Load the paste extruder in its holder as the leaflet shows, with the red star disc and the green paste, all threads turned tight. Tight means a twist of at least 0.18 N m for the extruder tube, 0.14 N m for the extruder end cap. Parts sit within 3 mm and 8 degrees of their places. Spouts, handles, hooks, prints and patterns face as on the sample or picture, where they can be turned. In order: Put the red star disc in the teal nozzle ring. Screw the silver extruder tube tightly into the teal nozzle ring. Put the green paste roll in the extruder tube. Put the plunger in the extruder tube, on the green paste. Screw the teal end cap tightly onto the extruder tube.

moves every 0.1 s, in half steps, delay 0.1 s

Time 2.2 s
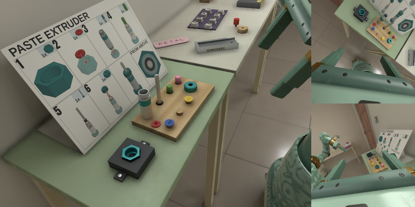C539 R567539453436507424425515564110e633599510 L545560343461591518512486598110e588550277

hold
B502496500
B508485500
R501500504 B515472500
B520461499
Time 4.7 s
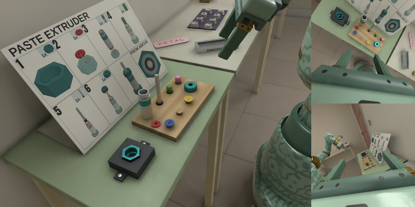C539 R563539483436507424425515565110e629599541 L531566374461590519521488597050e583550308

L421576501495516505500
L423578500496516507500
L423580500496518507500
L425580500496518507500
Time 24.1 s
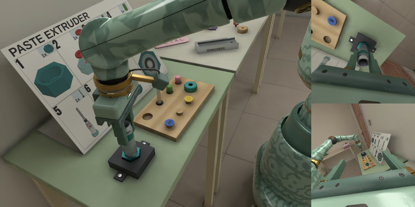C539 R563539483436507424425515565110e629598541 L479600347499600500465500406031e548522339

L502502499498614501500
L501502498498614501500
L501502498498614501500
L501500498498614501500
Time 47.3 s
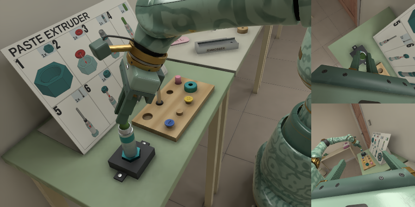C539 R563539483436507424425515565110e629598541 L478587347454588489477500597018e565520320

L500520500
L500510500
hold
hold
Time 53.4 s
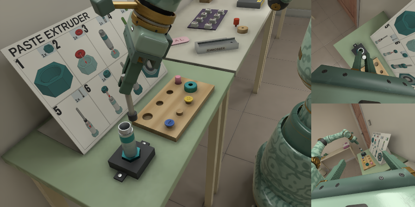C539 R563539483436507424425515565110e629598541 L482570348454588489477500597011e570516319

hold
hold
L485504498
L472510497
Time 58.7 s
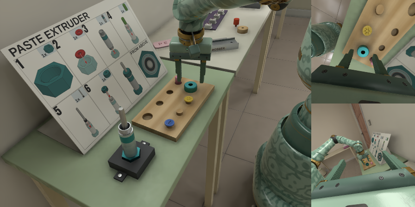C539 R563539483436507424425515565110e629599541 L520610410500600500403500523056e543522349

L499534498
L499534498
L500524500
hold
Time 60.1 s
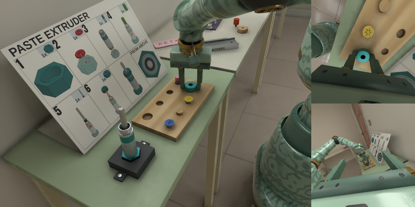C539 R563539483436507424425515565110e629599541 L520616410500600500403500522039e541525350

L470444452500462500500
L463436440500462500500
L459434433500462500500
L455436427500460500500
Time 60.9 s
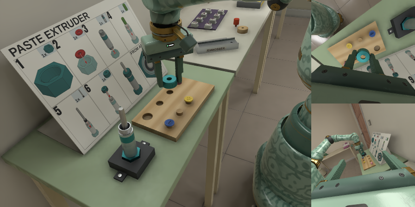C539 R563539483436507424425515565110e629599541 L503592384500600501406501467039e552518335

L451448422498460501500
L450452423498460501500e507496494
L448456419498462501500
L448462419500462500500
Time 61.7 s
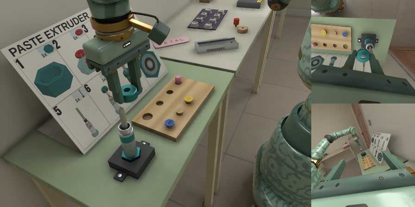C539 R563539483436507424425516565110e629599541 L482576352500600501438501421039e553515335

L485506475498482501500
hold
hold
hold
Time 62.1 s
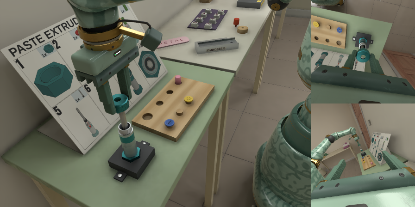C539 R563539483436507424425515565110e629598541 L479577347500600500447500415039e551517337

hold
L501514502
L501528504
L501530502
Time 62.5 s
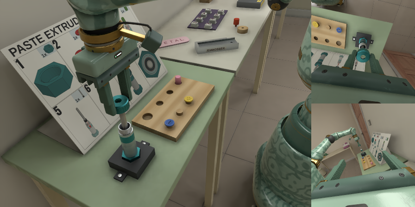C539 R563539483436507424425515565110e629598541 L479579347500600500447500415039e551517337

L501522502
L501518502
L500518500
L500526500
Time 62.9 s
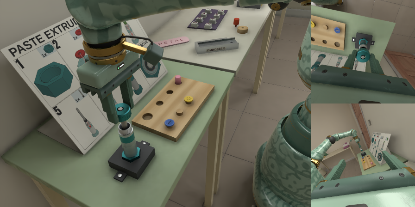C539 R563539483436507424425515565110e629598541 L479584348500600500447500415039e550519337

L500532500
L502532499
L502524499
L502518499e499512496
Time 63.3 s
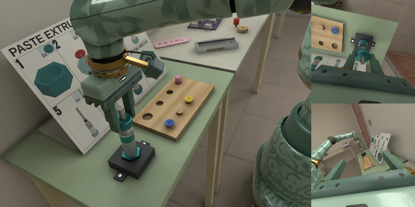C539 R563539483436507424425515565110e629598541 L479591348500600500447500415039e550522337

L500510500e501512496
L500504500
hold
hold
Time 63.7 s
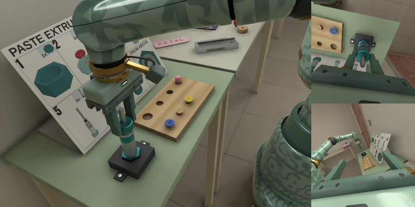C539 R563539483436507424425515565110e629598541 L479592348500600500447500415039e549524336

L500502500500544500500
L500502500500588500500
L500502500500610500500
L500502500498612501500
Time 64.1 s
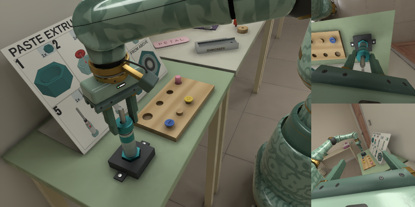C539 R563539483436507424425515565110e629598541 L479592348500600500418500442039e549523336

L500502500498612501500e503504497
L502502499498612501500
L502502499500612500500
L500502500500612500500
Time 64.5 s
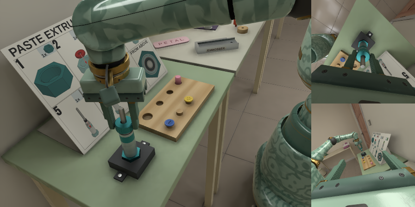C539 R563539483436507424425515565110e629598541 L479592348500600500402500519039e549524336

L500502500499612502500
L500502500499612502500e501504496
L500502500501612502500
L500502500500612500500
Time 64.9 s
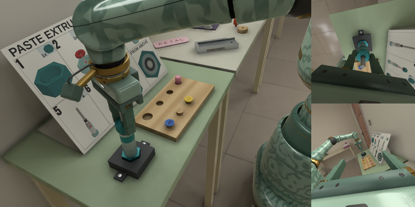C539 R563539483436507424425515565110e629599541 L479593348500600500446500584039e549523337

L502502499500612500500
L502502499501612502500
L502502499501612502500e501502496
L502502499499610502500
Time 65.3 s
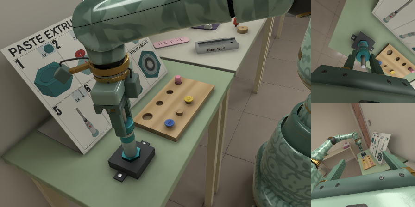C539 R563539483436507424425515565110e629599541 L479593348500600500524500597039e549523337

L502502499498610501500
L502502499498612501500e499504498
L500502500500612500500
L499502498500612500500
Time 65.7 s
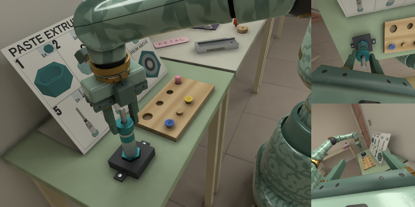C539 R563539483436507424425516565110e629598541 L479593348500600500587500550039e549523337

L499502498498610501500
L501502498499610502500e499504496
L499502498499610502500
L499502498499610502500
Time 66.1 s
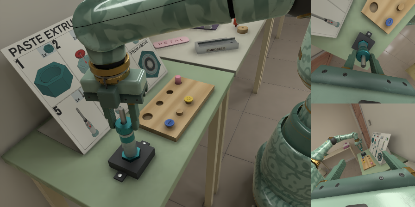C539 R563539483436507424425515565110e629599541 L479593348500600500596500472039e549523337

L499502498499612502500
L500502500499604502500
L500500500500566500500
hold
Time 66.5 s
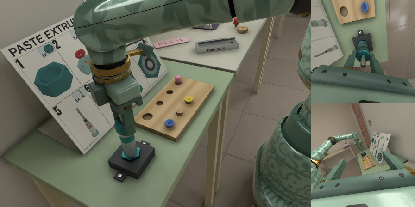C539 R563539483436507424425515565110e629599541 L479593348500600500551500414039e549523337

L500500500500504500500
hold
L500500500501500502510
L500500500500500500508
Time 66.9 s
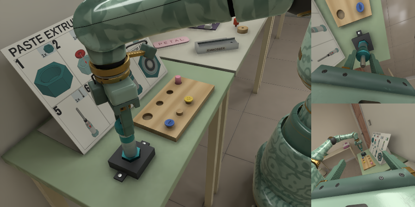C539 R563539483436507424425515565110e629599541 L479593348500600500547500412039e549523337

hold
hold
hold
L502498499501470502500e500508492
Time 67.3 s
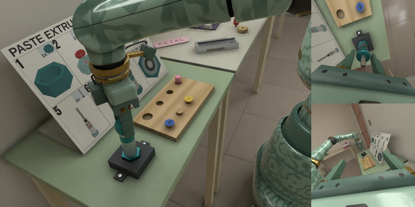C539 R563539483436507424425515565110e629599541 L479593348500600500547500412047e549523337

L500500500502426499500
L501500498502398499500
L500500500500390500500
L500498500500388500500
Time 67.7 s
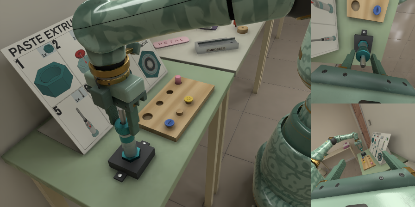C539 R563539483436507424425516565110e629598541 L479593348500600500586500448047e549524337

L502498499502386499500e503504495
L502498499502386499500
L502500499500388500500
L500498500500388500500
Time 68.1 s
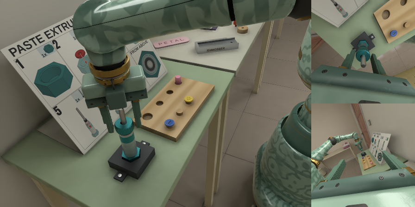C539 R563539483436507424425515565110e629598541 L479593348500600500596500528047e549524336

L500500500500388500500
L500500500502386499500e501504498
L501498502502388499500
L502500499502388499500
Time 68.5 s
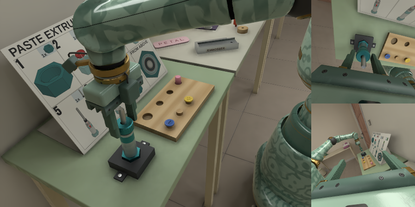C539 R563539483436507424425515565110e629598541 L479593348500600500545500590047e549523337

L500498500500388500500
L502498499499386498500e499506498
L502498499499388498500
L501500498502388499500
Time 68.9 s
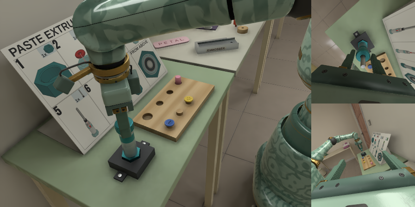C539 R563539483436507424425515565110e629598541 L479593348500600500465500594047e549524337

L500498500502388499500
L502500501500386500500
L501500502500388500500
L500498500500388500500e498504499
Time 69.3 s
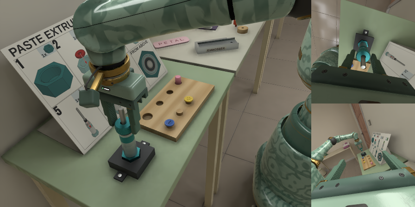C539 R563539483436507424425515565110e629598541 L479593348500600500407500538047e549524336

L502498499502388499500
L502500499502388499500
L500498500502388499500
L500498500499386498500
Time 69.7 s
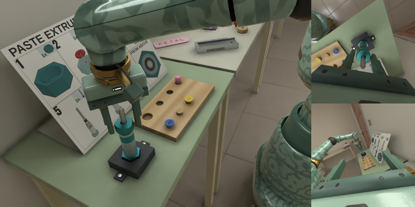C539 R563539483436507424425515565110e629598541 L479593348500600500409500458047e550524336

L502500499499388498500e502502499
L502500499502388499500
L502500499502388499500
L500498500500416500500
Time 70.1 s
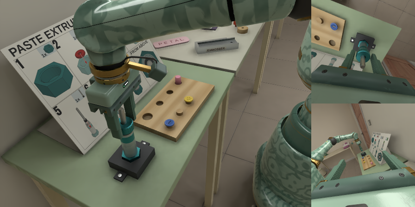C539 R563539483436507424425515565110e629599541 L479593348500600500469500405047e549524336

L500498500500460500500
hold
L502500499500500500487
hold
